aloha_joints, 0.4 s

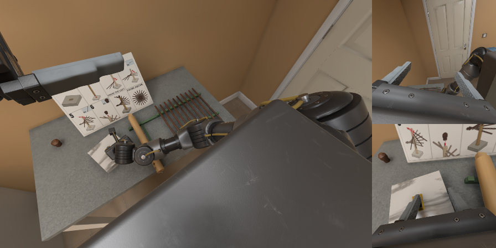R joints 34 4 -80 79 24 -63 -130, 567 46 43, 73 14 -67, 18 -98 -1, 68. L joints 97 24 -46 139 -50 -8 -73, 318 -64 655, 4 -98 -17, -91 4 -41, 110. Torso joints 912. Base. Head -37 58. Camera 104 -40 733, 42 -32 -85, -60 -80 0
[1.687, 0.415, -0.799, 2.421, -0.873, -0.146, -1.282, 1.00, 0.595, 0.075, -1.395, 1.385, 0.424, -1.091, -2.272, 0.62, 0.912, 0.000, 0.000, 0.000, -0.648, 1.014]

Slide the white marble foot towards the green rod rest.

[1.685, 0.413, -0.800, 2.418, -0.873, -0.146, -1.285, 1.00, 0.597, 0.074, -1.398, 1.381, 0.426, -1.091, -2.270, 0.51, 0.912, 0.000, 0.000, -0.001, -0.648, 1.014]
